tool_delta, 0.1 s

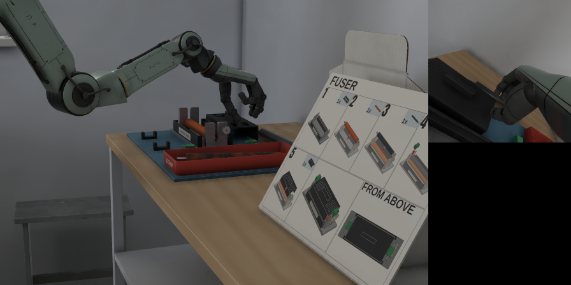R 89 322 1774, 24 97 8, 91 -25 32, 29, tips 20 32 149, 31 80 150, 9 80 150, -13 48 79. Base. Camera 411, 0 22 97, 100 -1 0

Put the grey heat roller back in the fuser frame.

R481545514507500500500t500500500i500499500m500499500r500500501 B500500500
